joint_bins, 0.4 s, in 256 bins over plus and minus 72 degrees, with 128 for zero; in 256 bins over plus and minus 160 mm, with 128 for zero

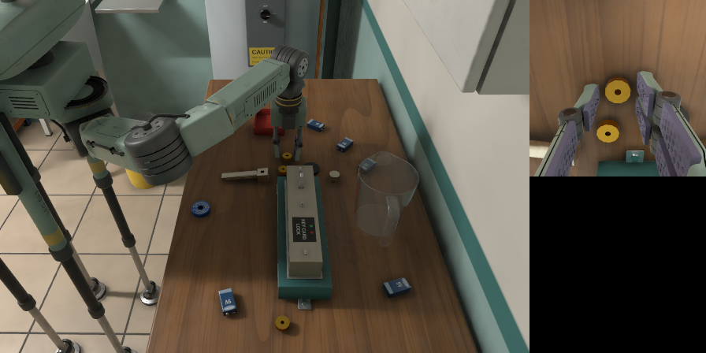R joints 46 110 -83 105 -69 91 -35, 694 77 32, 0 0 -100, 100 9 0, 36. Torso joints 611. Base. Camera 730 -742 702, -9 73 -68, 99 10 -2

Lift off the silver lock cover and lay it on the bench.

135 132 136 120 134 138 116 160 128 128 128 128
